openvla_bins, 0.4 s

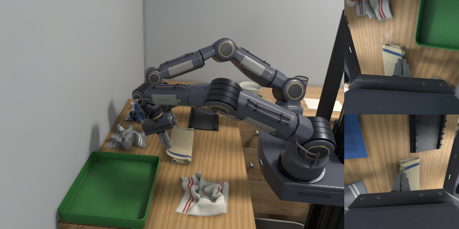R 4 33 1360, 37 85 38, 92 -28 -28, 2. L -17 118 1191, 37 85 37, -92 27 28, 2. Base. Camera 706, 2 -89 -46

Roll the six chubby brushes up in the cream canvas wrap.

120 136 133 130 122 139 0 120 136 133 129 123 138 0 128 128 128
